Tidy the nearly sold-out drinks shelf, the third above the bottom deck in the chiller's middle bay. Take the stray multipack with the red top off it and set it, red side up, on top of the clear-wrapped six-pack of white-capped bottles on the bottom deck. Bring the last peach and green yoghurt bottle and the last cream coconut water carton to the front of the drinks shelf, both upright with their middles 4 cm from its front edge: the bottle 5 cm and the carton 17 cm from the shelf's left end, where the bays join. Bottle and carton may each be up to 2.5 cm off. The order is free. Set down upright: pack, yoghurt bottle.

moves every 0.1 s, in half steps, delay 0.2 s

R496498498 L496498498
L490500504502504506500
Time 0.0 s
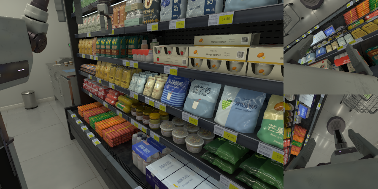C518 R440484417500600500485500401104e388413370 L449490526499600500516500599104e409415472

L479504513506512519500
R497500497 L469508525508522533500
L458512537511528546500
L453516547512534556500
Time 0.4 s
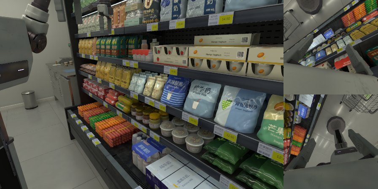C518 R439483417500600500485500401104e388413370 L447491528491600503522499598104e411416471

L453522555513538563500
L451518556508540567500
L450508552508536570500
L448494541508528573500
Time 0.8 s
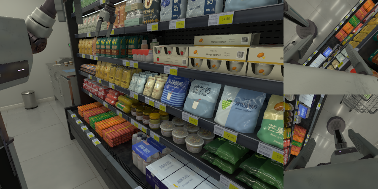C518 R440484417500600500485500401104e388413370 L438495539454587517545506589104e430429469

L452482527511522576500
L460472506514516576500
L476466484516512576500
L489464467518508578500e533706465
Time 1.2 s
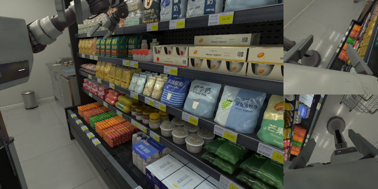C518 R440484417500600500485500401104e388413370 L429494547421552533552528581104e451457463

L500462457518504578500
L504462454516500579500
L506460452515492577500
L513460448516486576500
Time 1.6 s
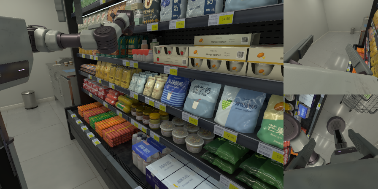C518 R440484417499600500485500401104e388413370 L428486540409499541537543582104e459499456

L522462443518482575500
L530468437519474574500
L533472434523466568500
L538476432529460563500
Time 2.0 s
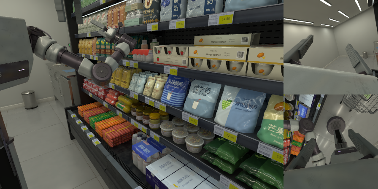C518 R439484417500600500485500401104e388413370 L432479530420447529503545589104e448539463

L546480428535456557500
L552490425539452551500
L556498427544450544500
L559506427549450534500
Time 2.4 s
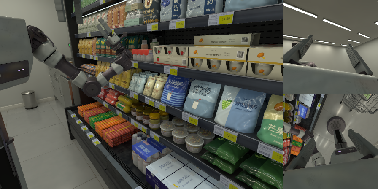C518 R440484417499600500485500401104e388413370 L442475515447415495462518591104e426561488

L563512423554448525500
L559522427557448514500
L554534434561448505500
L546544443564450497500
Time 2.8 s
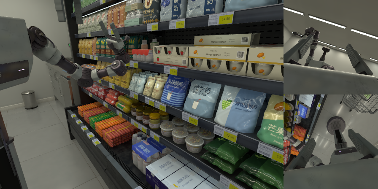C518 R439484417500600500485500401104e388413370 L456479499480419445429474565104e406549527

L541550453566452493500
L536554474566454490500
L534556499567456494500
L530552525568458499500
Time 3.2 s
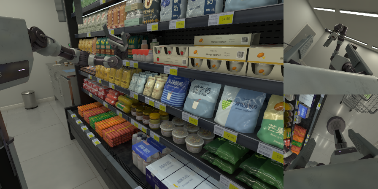C518 R440484417499600500485500401104e388413370 L466490490503452412412457521104e397519547

L527548546569458503500
L523544568566456506500e458322494
L517544589563452505500e465334478
L506542609552450502500
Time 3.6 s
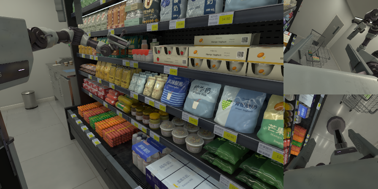C518 R439484417499600500485500401104e388413370 L472500498528492404412457478104e390491552

L493540626540446500500
L487542637527446492500
L484548639519448486500
L488548641515446481500
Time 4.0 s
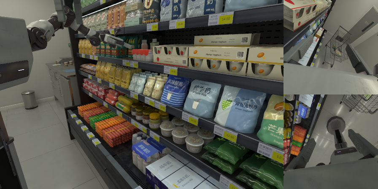C518 R439484417499600500485500401104e388413370 L472510526564524428433474431104e380460546

L491540644517444480500
L494536630518448479500
L499536608514456480500
L503532582510464484500
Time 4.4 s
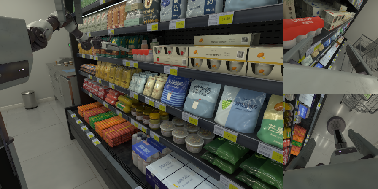C518 R439484418499600500485500401104e388413370 L470519556589521460461492408104e375464548

L505524557505474488500
L504514531503484492500
L501504510
hold
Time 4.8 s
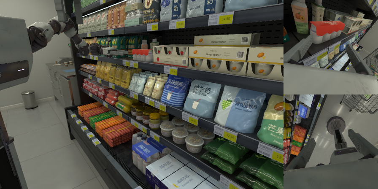C518 R440484417499600500485500401104e388413370 L471525569597515479479500402104e374470550

hold
hold
L497498497
L496498495
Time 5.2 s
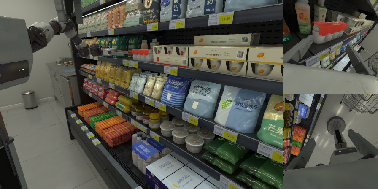C518 R439484417499600500485500401104e388413370 L471525570597514481480500402104e375471551

L495496494
hold
hold
hold
hold
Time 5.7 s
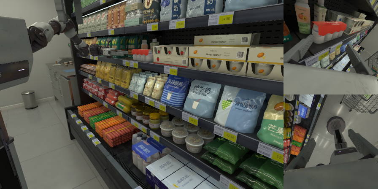C518 R439484417499600500485500401104e388413370 L471525570597514481480500402104e374471551

L519504510500504500500
L543508521500508500500
L560514529500510500500
L566514530500512500500
L561510515500516500500
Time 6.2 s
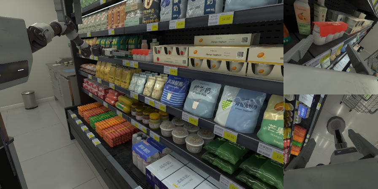C518 R439484417500600500485500401104e388413370 L475526572596514477477500403104e377476552

L551504498502518499500
L541500480502522499500
L535496467500524500500
L534496462500524500500
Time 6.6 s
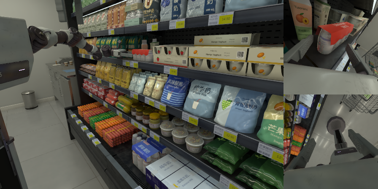C518 R440484418499600500485500401104e388413370 L490529575592514464464500407104e388499552

L534496462500522500500
L530498468500520500500
L523496472500518500500
L511496479499512498500
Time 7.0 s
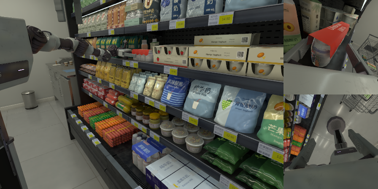C518 R439484417500600500485500401104e388413370 L497529569585514449448500414104e401511547

hold
hold
hold
hold
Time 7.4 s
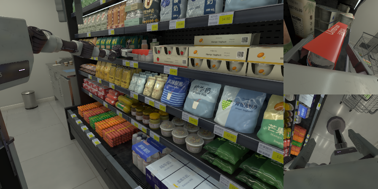C518 R440484417499600500485500401104e388413370 L501529566581513443442499418104e406513545

hold
L498498494
L496498493
L493496492
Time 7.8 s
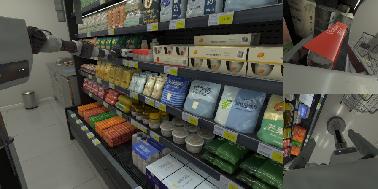C518 R439484417500600500485500401104e388413370 L500529566581513443443500418104e405513545

hold
hold
hold
hold
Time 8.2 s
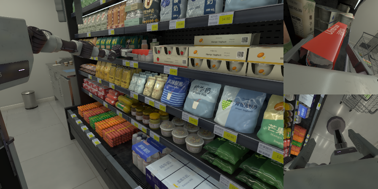C518 R440484417499600500485500401104e388413370 L500529566581514443443500418104e405513545

L498498494500500500460
L496498495500500500460
L495496494502500499460
L495496494502500499460
L495496494500500500460
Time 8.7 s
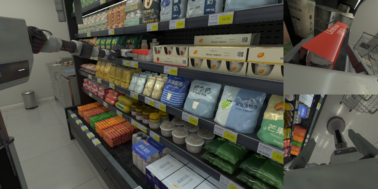C518 R440484417499600500485500401104e388413370 L500529566581514443443500418099e405513545

L495496494500500500460
L495496494500500500465
hold
hold
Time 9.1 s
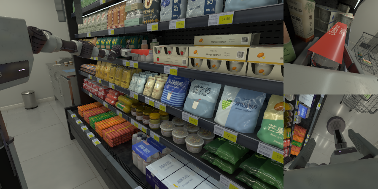C518 R440484417499600500485500401104e388413370 L500529566581514443442500418068e405513545

hold
hold
hold
L496490495
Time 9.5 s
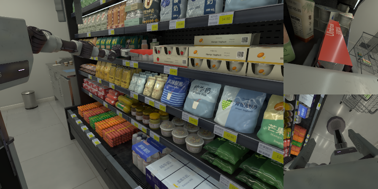C518 R439484417500600500485500401104e388413370 L500529566581513443442500418047e405513545

L493480495
L485474489503498500500
L474476480502498499490
L470480478
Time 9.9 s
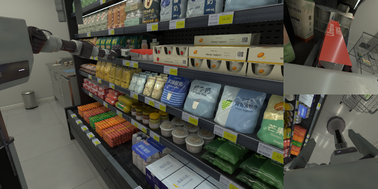C518 R440484418499600500485500401104e388413370 L500527566581514443443500418046e402509547

hold
L494490490
hold
hold
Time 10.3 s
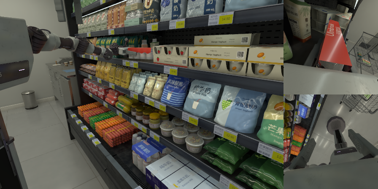C518 R439483417500600500485500401104e388413369 L496525564581515444443500418046e397505550

hold
hold
hold
L495492491
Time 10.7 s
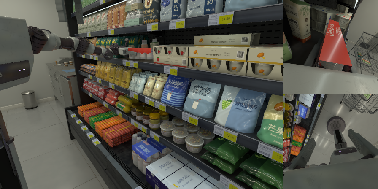C518 R440484417499600500485500401104e388413370 L497526564581515444443500418046e397506550

L494492490
L479492476
L456492462
L431492446
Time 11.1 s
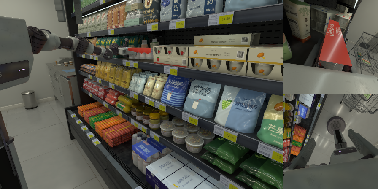C518 R439484417500600500485500401104e388413369 L496526563581514444443500418046e396505550

L414492432499502498500
L407492425
L408496426499500498500
L409506439500494500500
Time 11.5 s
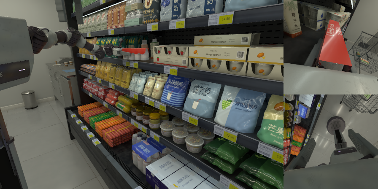C518 R439484417499600500485500401104e388413369 L482526553582514444443500418046e377485553

L411518456500486500500
L419530481499476498500
L428538502499468498500
L435542517499464498500
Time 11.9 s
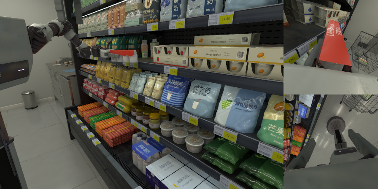C518 R440484417499600500485500401104e388413370 L464528542586514451450500413046e367471551

L442542522500464500500
L445542522500464500500e477522504
L446542521499464498500e464532505
L455532516499472498500e463532503
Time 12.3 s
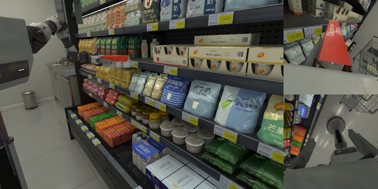C518 R439484418499600500485500401104e388413370 L451538546596514475475500403046e363472551

L467522511499480498500e470528502
L483508505e483518502
Le493508501
L497498497502500499500
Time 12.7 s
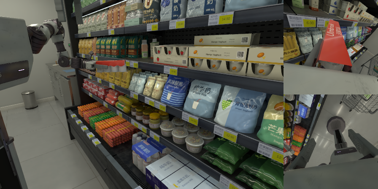C518 R439484417499600500485500401104e388413370 L444544550599514493493500400046e357477551

hold
hold
R495500497
R495506497e501510507 L497500497e500506500
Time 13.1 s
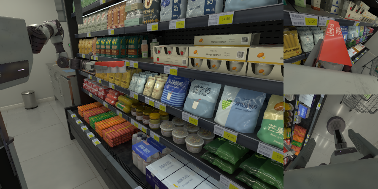C518 R440484417499600500485500401104e388413370 L443545550599514495494500400046e356478551

R496514495e501518507 L497510497e500516500
R497524497e501528507 L497522497e500528500
R497532497e501536507 L497530497e500536500
R496542498e502544506 L497538497e503542500
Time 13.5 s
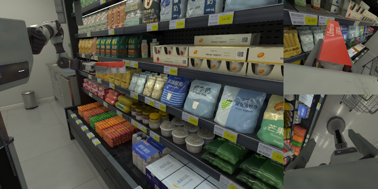C518 R439486417499600500485500401104e388416370 L443547550599514494494500400046e356481551

R496546498e504546505 L497542497e504548502
R496554495e508546501 L496550498e507556505
R496550495e506544500 L497544497e504550502
R496542495e502544506 L497538497e503544500
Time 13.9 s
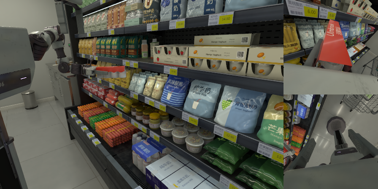C518 R440494418500600500485500401104e388423370 L443555550599514494494500400046e357488551

R496538498e499544508 L497536497e500540500
R496540498e501544507 L496538498e500544500
R496538498e501542507 L496536498e500542500
R497540497e502542506 L497536497e503542500
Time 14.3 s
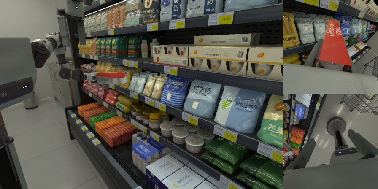C518 R440504417499600500485500401104e389432369 L443565550599514494494500400046e357498552

R496540495e501542504 L497536497e503542500
R496540495e500542506 L497534497e500540500
R496540498e502544506 L497538497e500544500
R496540498e502544506 L497538497e500544500
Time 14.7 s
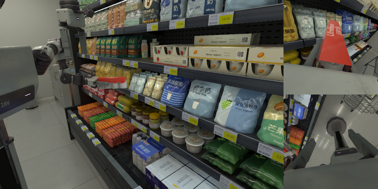C518 R440513417499600500485500401104e389441369 L443574550599514494494500400046e357506552

R496540498e501544507 L497536500e500542500
R497540497e500542506 L499536498e503542500
R496540495e501542504 L497536497e503542500
R496538495e500542506 L497536497e500542500
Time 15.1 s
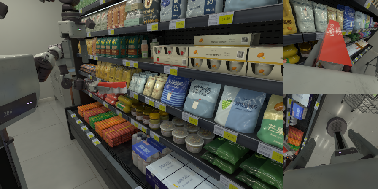C518 R440523417500600500485500401104e389452369 L443584550599514494494500400046e357517552

R497540497e501544507 L497536497e500542500
R496542498e502544506 L497538497e500544500
R496540498e502544506 L497536497e500542500
R497540497e501542504 L497536500e501542502
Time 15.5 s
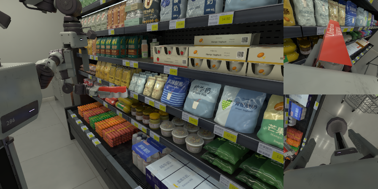C518 R440530417500600500485500401104e389458369 L443592550599514494494500400046e357524552

R497542497e501542504 L496538498e503544500
R497540497e500542506 L497536497e500542500
R496536498e500542506 L499534496e500540500
R496538498e502544506 L499536498e501542502
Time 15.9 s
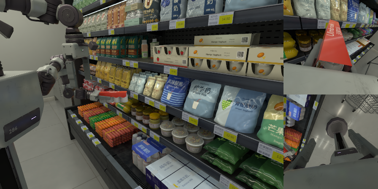C518 R440539417499600500485500401104e389467369 L443601550599514494494500400046e357533552

R497540497e502544506 L497536500e500542500
R497540497e500544506 L499536498e500542500
R497536497e497542508 L497532497e499538498
R495530497e494540511 L497526497e495532497
